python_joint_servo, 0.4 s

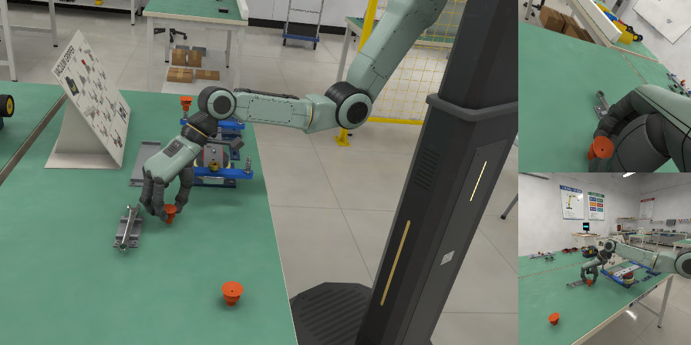R joints -77 20 80 15 -63 -23, 159 631 841, -1 4 -100, -13 99 4, 22, tips 19 33 149, 31 74 150, 8 74 149, -14 49 72. Torso joints 703. Base. Camera -626 1004 1432, 69 -54 -48, -56 -82 11
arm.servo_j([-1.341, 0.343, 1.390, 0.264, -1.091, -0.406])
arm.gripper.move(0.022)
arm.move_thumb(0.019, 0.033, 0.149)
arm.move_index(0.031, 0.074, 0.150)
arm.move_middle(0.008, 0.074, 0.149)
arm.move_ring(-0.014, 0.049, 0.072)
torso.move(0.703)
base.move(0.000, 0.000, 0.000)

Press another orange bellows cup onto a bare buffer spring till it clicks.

arm.servo_j([-1.362, 0.332, 1.528, 0.171, -1.187, -0.262])
arm.gripper.move(0.007)
arm.move_thumb(0.020, 0.039, 0.148)
arm.move_index(0.030, 0.070, 0.149)
arm.move_middle(0.008, 0.072, 0.148)
arm.move_ring(-0.014, 0.051, 0.068)
